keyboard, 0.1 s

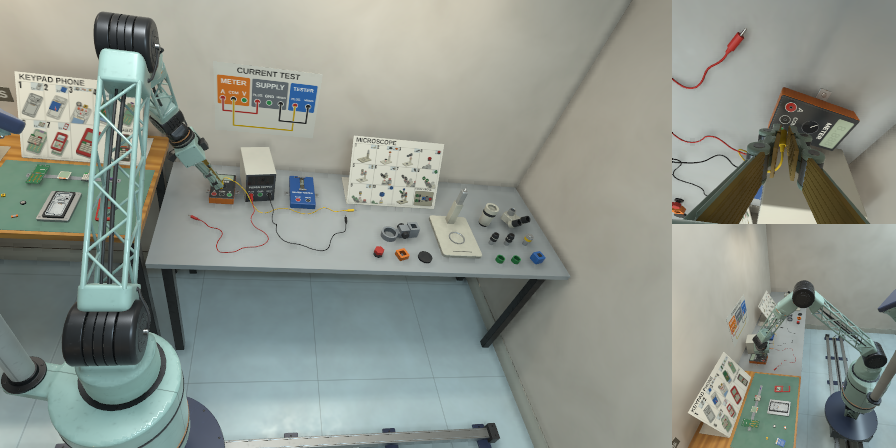R -290 1119 1322, 44 88 17, -32 -2 95, 11. Base. Camera 1940, 12 69 72, 98 -17 0

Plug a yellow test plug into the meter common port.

> f4 w1 l1 x11
